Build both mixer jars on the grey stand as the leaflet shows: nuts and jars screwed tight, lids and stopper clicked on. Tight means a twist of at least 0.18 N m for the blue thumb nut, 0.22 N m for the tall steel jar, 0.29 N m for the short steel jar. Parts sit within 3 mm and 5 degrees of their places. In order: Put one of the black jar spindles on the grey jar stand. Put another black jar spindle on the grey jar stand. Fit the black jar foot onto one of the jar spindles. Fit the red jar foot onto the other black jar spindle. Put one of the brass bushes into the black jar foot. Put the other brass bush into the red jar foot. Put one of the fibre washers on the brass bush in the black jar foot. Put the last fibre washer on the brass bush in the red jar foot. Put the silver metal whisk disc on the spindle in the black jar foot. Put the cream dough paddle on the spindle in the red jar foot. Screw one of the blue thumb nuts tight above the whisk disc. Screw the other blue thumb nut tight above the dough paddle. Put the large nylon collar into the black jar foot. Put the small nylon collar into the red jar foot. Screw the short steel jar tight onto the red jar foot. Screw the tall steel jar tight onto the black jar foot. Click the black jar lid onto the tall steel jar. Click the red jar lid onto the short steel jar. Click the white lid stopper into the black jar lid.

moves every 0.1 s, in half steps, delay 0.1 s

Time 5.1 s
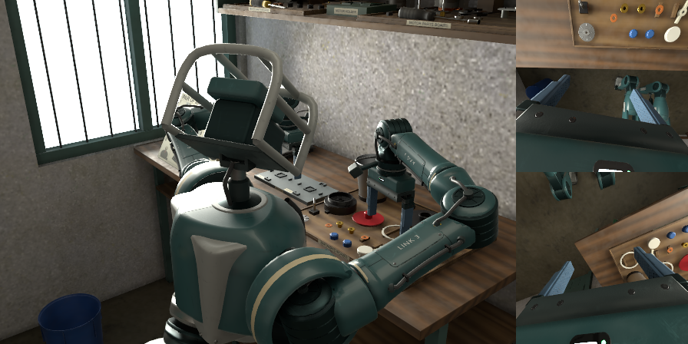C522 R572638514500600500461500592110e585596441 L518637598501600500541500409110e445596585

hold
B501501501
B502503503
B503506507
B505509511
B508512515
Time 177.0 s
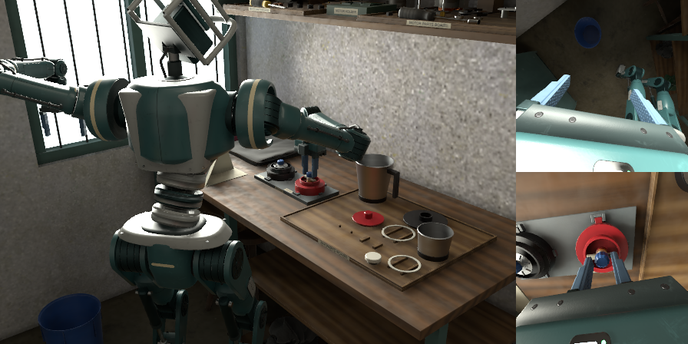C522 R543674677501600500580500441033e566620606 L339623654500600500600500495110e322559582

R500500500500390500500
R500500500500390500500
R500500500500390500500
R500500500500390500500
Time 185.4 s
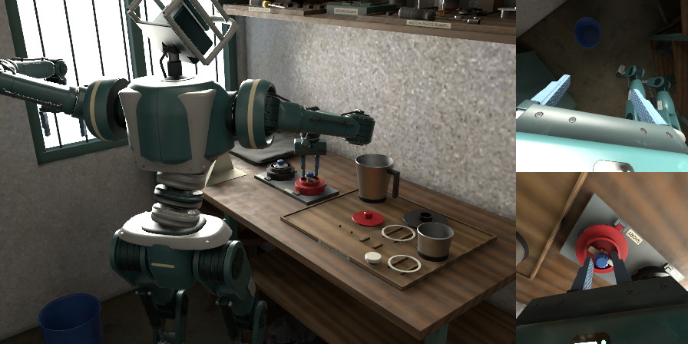C522 R543674677501600500400501492034e570609608 L339623654500600500600500495110e322559582

hold
hold
R500500500500548500485
R500500500500592500500
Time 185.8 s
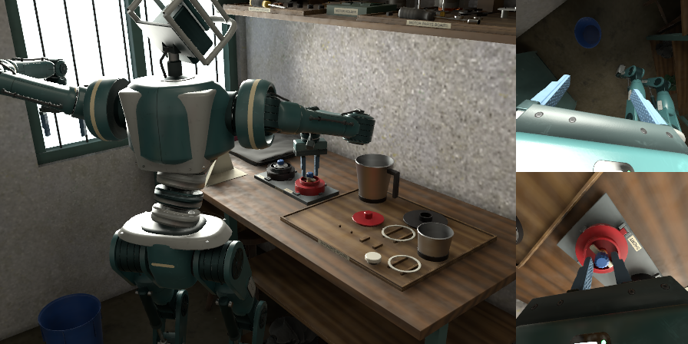C522 R543674677501600500400501491034e570609608 L339623654500600500600500495110e322559582

R500500500500608500500
R500500500500610500500
R500500500500612500500
R500500500500612500493
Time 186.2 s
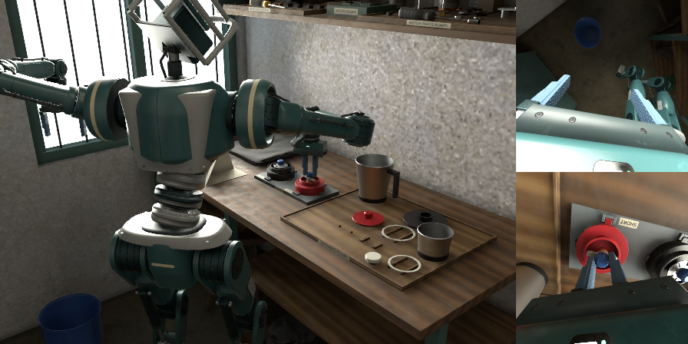C522 R543674677501600500425501566025e569611607 L339623654500600500600500495110e322559582

R500500500500610500504
R500500500500610500500
R500500500499610502500
R500500500499610502500
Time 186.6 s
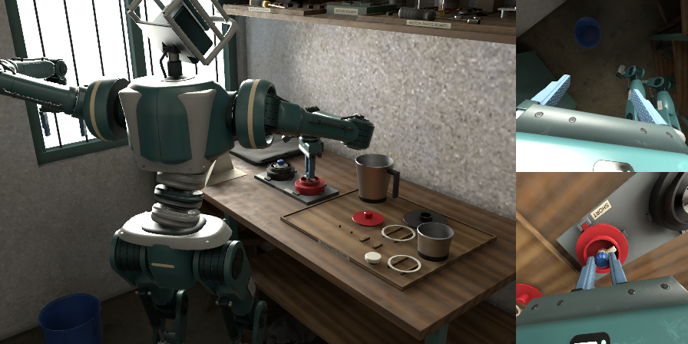C522 R543674677501600500497500600025e569613607 L339623654500600500600500495110e322559582

R498500499500610500500
R498500499500612500500
R498500499500610500500
R500500500499610502500
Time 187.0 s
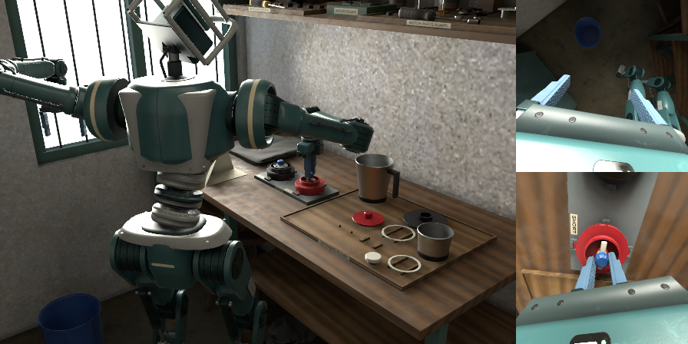C522 R543674677501600500572499570025e568616606 L339623654500600500600500495110e322559582

R500500500499610502500
R500500500499612502500
R498500499498612499500
R498500499498610499500
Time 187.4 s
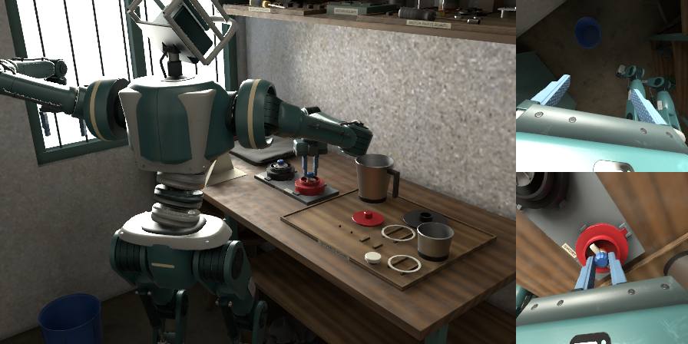C522 R543674677500600500600500495025e567618606 L339623654500600500600500495110e322559582

R500500500500610500500
R500500500500610500500
R500500500500610500500
R500500500500610500500
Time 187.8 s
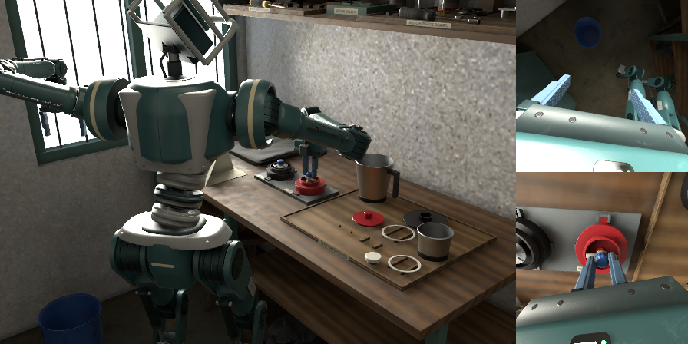C522 R543674677501600500564499423025e566621606 L339623654500600500600500495110e322559582

R500500500500610500500
R500500500500610500500
R500500500500612500500
R500500500500610500500
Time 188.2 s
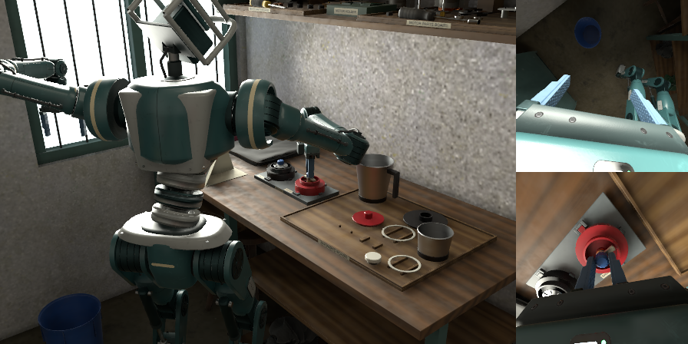C522 R543674677501600500487500401025e564624605 L339623654500600500600500495110e322559582

R500500500500610500500
R500500500499604502500
R500500500500566500500
R500500500500524500500
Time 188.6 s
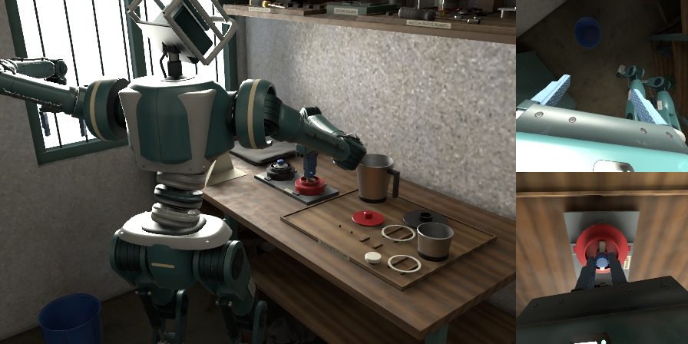C522 R543674677500600499422500437025e562628605 L339623654500600500600500495110e322559582

hold
hold
R500500500500454500510
R500500500500408500509
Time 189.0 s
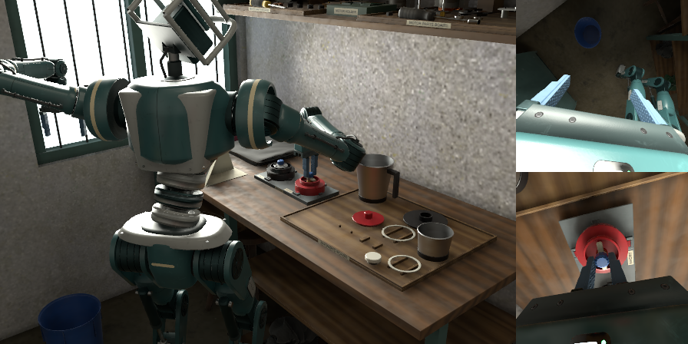C522 R543674677501600500422500438025e562627605 L339623654500600500600500495110e322559582

R500500500500390500500
R499500502500390500500
R500500500500390500500
R500500500502390501500
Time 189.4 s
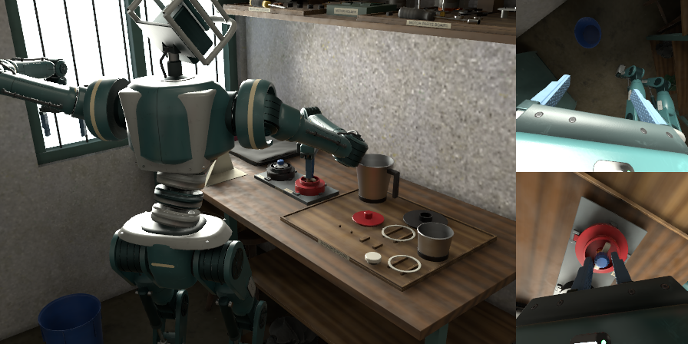C522 R543674677501600499491499400034e565623606 L339623654500600500600500495110e322559582

R500500500502390501500
R500500500500390500500
R500500500500390500500
R500500500500390500500
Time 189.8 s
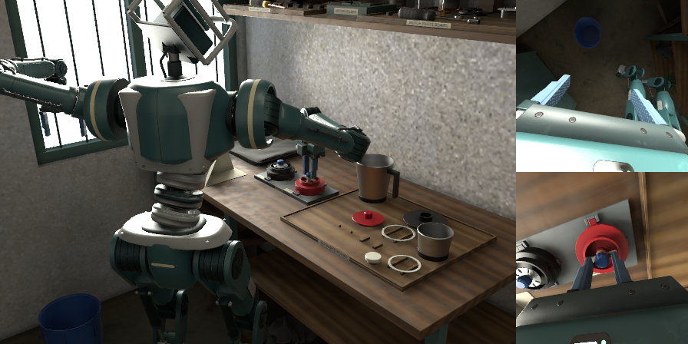C522 R543674677501600499567499426034e566620606 L339623654500600500600500495110e322559582

R500500500502390501500
R500500500502390501500
R500500500500390500500
R500498500501390498500
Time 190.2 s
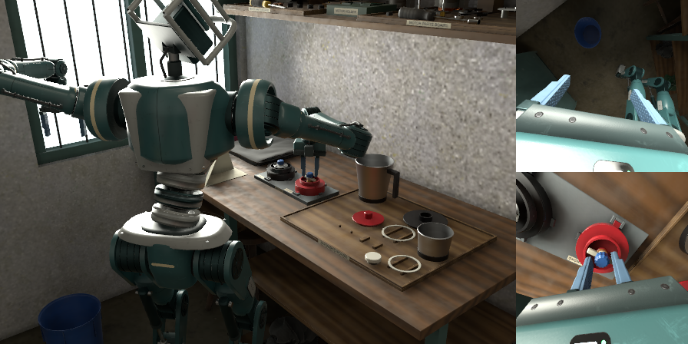C522 R543675677500600500600500498034e567617606 L339623654500600500600500495110e322559582

R500500500500390500500
R500500500500390500500
R500500500500390500500
R500500500500390500500
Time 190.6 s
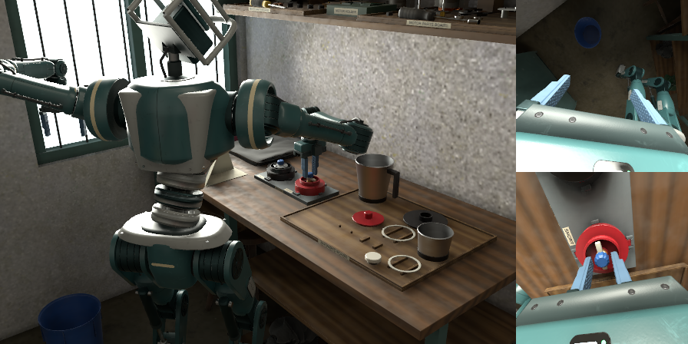C522 R543675677501600500569500572034e568615607 L339623654500600500600500495110e322559582

R500500500500390500500
R500500500500390500500
R500500500500390503500
R500500500499390502500
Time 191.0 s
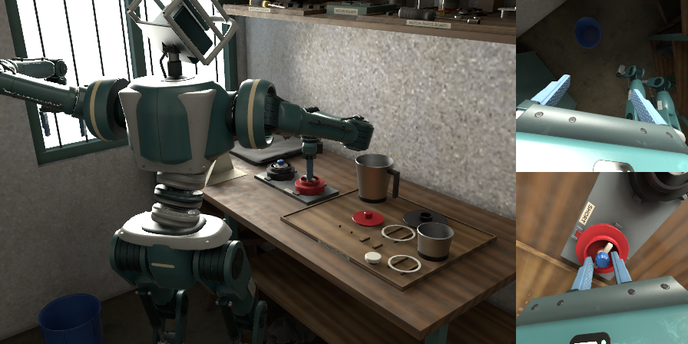C522 R543674677501600500494500600034e569613607 L339623654500600500600500495110e322559582

R501500498500390500500
R500500500500390500500
R500500500500390500500
R499500502502390501500
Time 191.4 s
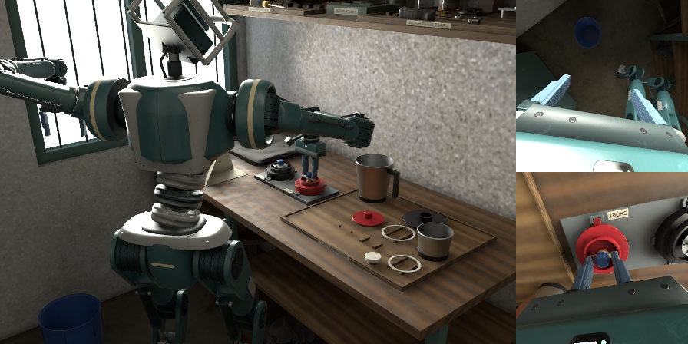C522 R543675677501600499423501563034e569611608 L339623654500600500600500495110e322559582

R500500500502390501500
R501500498500396500500
R500500500500436500500
R500500500500476500500
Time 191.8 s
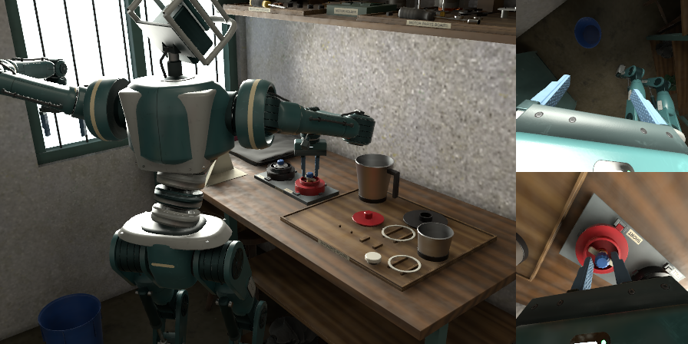C522 R543674677500600500400500492034e570609608 L339623654500600500600500495110e322559582

hold
hold
R499500502500548500485
R499500502500592500500
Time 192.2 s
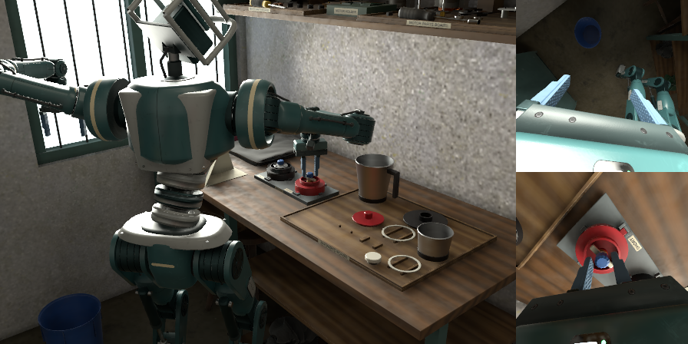C522 R543674677500600500400500492034e570610608 L339623654500600500600500495110e322559582

R500500500498608499500
R498500499498610499500
R498500499500612500500
R500500500500610500494
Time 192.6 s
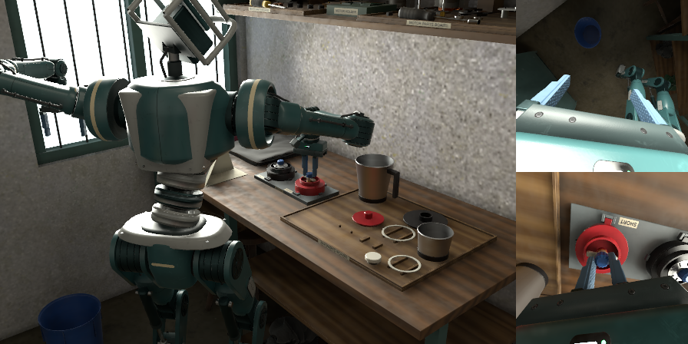C522 R543674677501600500425501566024e569612607 L339623654500600500600500495110e322559582

R500500500500610500500
R500500500500610500500
R500500500500612500500
R500500500499612502500
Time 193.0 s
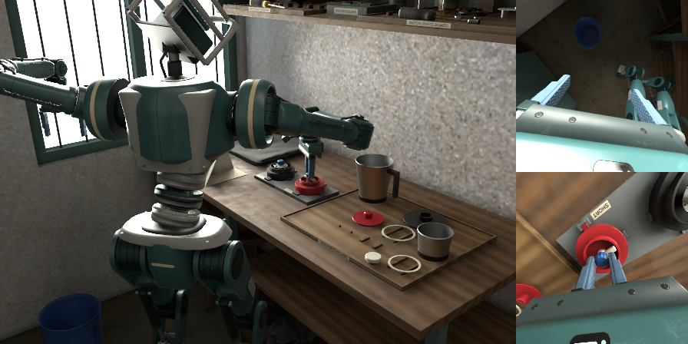C522 R543674677501600500498500600024e568614607 L339623654500600500600500495110e322559582

R500500500500610500500
R498500499500610500500
R498500499500610500500e500504497
R498500499499610502500
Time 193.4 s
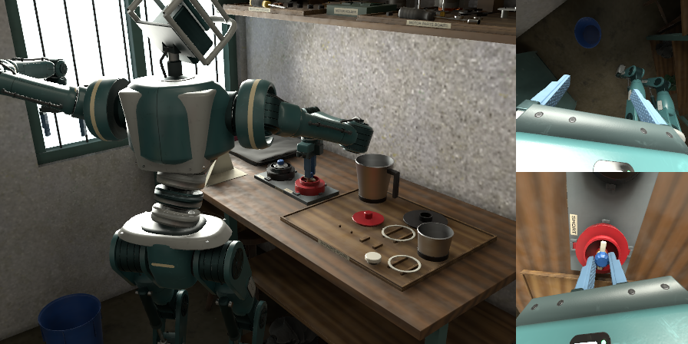C522 R543675677501600500572499569024e568615606 L339623654500600500600500495110e322559582

R498500499499610502500
R498500499499610502500
R498500499500610500500
R498500499499610502500
